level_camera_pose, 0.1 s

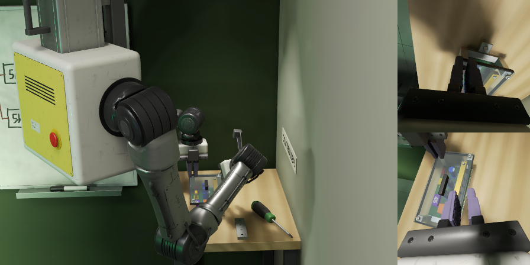R 75 772 1742, -29 56 77, 93 -1 36, 15. L -36 818 1871, 0 100 1, 99 0 12, 8. Base. Camera 884, -1 34 94, 100 2 0
R519693685471556577593499536015 L491705718500600501599500512008 B500500500

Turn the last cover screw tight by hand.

R519693685471557577593499536015 L491705717500600500593500464000
